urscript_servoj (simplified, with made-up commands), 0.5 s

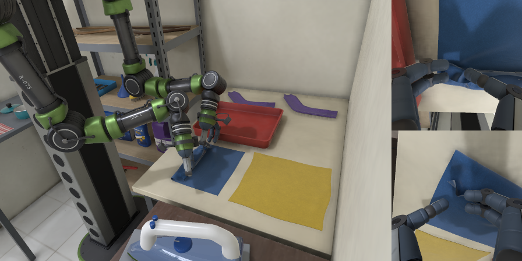R joints -42 4 95 -43 -102 -88, 436 -12 7, 5 -2 -100, -53 85 -4, 22, tips 0 -20 129, 12 19 130, -12 19 130. L joints 2 -5 105 43 -98 96, 434 155 7, 0 -4 -100, 2 -100 4, 22, tips 0 20 130, 12 -19 130, -12 -19 131. Torso joints 660. Base. Camera 828 -572 592, -45 72 -53, 88 47 -11
right: servoj([-0.7257, 0.0758, 1.6524, -0.7516, -1.7715, -1.5353])
right: rq_move(210)
right: set_thumb([0.000, -0.020, 0.129])
right: set_index([0.012, 0.019, 0.130])
right: set_middle([-0.012, 0.019, 0.130])
left: servoj([0.0379, -0.0805, 1.8261, 0.7476, -1.7072, 1.6787])
left: rq_move(211)
left: set_thumb([0.000, 0.020, 0.130])
left: set_index([0.012, -0.019, 0.130])
left: set_middle([-0.012, -0.019, 0.131])
set_torso([0.660])
set_base([0.000, 0.000, 0.0000])

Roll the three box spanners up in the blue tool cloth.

right: servoj([-0.5713, 0.3855, 1.2684, -0.7089, -1.9095, -1.2894])
right: rq_move(208)
right: set_thumb([0.000, -0.021, 0.129])
right: set_middle([-0.012, 0.020, 0.130])
left: servoj([0.0358, 0.1853, 1.5537, 0.7469, -1.7009, 1.6752])
left: rq_move(210)
left: set_thumb([0.000, 0.020, 0.129])
left: set_index([0.012, -0.020, 0.130])
set_base([0.000, 0.000, 0.0002])
